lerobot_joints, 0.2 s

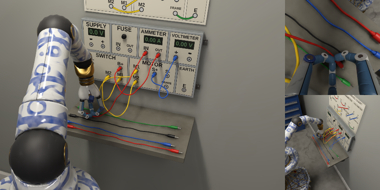R joints -25 53 -8 76 -2 57 -74, 579 153 828, -5 -16 -99, -10 98 -16, 2, tips 0 -2 132, 12 7 132, -10 5 132. Torso joints 519. Base. Camera -290 -312 1456, 85 25 -47, 30 -95 5
{"j1.pos": -24.7, "j2.pos": 53.5, "j3.pos": -7.6, "j4.pos": 76.0, "j5.pos": -2.2, "j6.pos": 56.5, "j7.pos": -74.2, "grip.pos": 1, "thumb_x.pos": 0.0, "thumb_y.pos": -2.3, "thumb_z.pos": 131.7, "index_x.pos": 11.7, "index_y.pos": 6.6, "index_z.pos": 132.2, "middle_x.pos": -9.9, "middle_y.pos": 5.4, "middle_z.pos": 131.8, "t1.pos": 519.3, "forward.pos": 0.0, "left.pos": 0.0, "turn_left.pos": 0.0}

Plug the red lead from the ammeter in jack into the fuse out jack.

{"j1.pos": -26.2, "j2.pos": 48.3, "j3.pos": -9.5, "j4.pos": 82.9, "j5.pos": -0.7, "j6.pos": 53.4, "j7.pos": -73.7, "grip.pos": 0, "thumb_x.pos": 0.0, "thumb_y.pos": -1.0, "thumb_z.pos": 130.4, "index_x.pos": 8.4, "index_y.pos": 4.7, "index_z.pos": 129.8, "middle_x.pos": -6.8, "middle_y.pos": 3.4, "middle_z.pos": 129.6, "t1.pos": 519.7, "forward.pos": 0.1, "left.pos": 0.0, "turn_left.pos": 0.0}
